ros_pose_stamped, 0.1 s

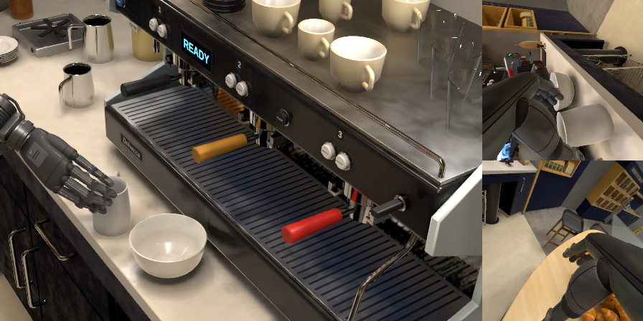R 568 -453 389, 0 0 -100, 100 0 0, 114, tips 18 -13 147, 25 124 148, 5 125 149, -15 125 145, -33 123 122. L 705 428 90, 18 75 -64, -97 23 0, 100, tips 18 3 148, 25 -114 149, 5 -115 149, -15 -116 145, -33 -116 126. Camera 1886 -228 1041, -62 56 -55, 65 76 4
right_pose: {position: {x: 0.5677, y: -0.4528, z: 0.3889}, orientation: {x: -0.707, y: -0.707, z: 0.001, w: 0.001}}
right_gripper: {position: 0.1142}
right_thumb: {thumb_x: 0.0177, thumb_y: -0.0126, thumb_z: 0.1470}
right_index: {index_x: 0.0251, index_y: 0.1241, index_z: 0.1484}
right_middle: {middle_x: 0.0047, middle_y: 0.1246, middle_z: 0.1491}
right_ring: {ring_x: -0.0149, ring_y: 0.1251, ring_z: 0.1447}
right_little: {little_x: -0.0334, little_y: 0.1229, little_z: 0.1224}
left_pose: {position: {x: 0.7053, y: 0.4280, z: 0.0898}, orientation: {x: -0.562, y: 0.711, z: 0.262, w: 0.332}}
left_gripper: {position: 0.1000}
left_thumb: {thumb_x: 0.0180, thumb_y: 0.0032, thumb_z: 0.1481}
left_index: {index_x: 0.0250, index_y: -0.1144, index_z: 0.1489}
left_middle: {middle_x: 0.0048, middle_y: -0.1148, middle_z: 0.1490}
left_ring: {ring_x: -0.0149, ring_y: -0.1156, ring_z: 0.1446}
left_little: {little_x: -0.0330, little_y: -0.1160, little_z: 0.1261}

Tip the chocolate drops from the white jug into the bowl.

right_pose: {position: {x: 0.5677, y: -0.4524, z: 0.3891}, orientation: {x: -0.707, y: -0.707, z: 0.001, w: 0.001}}
left_pose: {position: {x: 0.7118, y: 0.4510, z: 0.0691}, orientation: {x: -0.562, y: 0.711, z: 0.261, w: 0.333}}
left_gripper: {position: 0.1004}
left_thumb: {thumb_x: 0.0181, thumb_y: 0.0035, thumb_z: 0.1481}
left_middle: {middle_x: 0.0049, middle_y: -0.1151, middle_z: 0.1490}
left_ring: {ring_x: -0.0149, ring_y: -0.1155, ring_z: 0.1446}
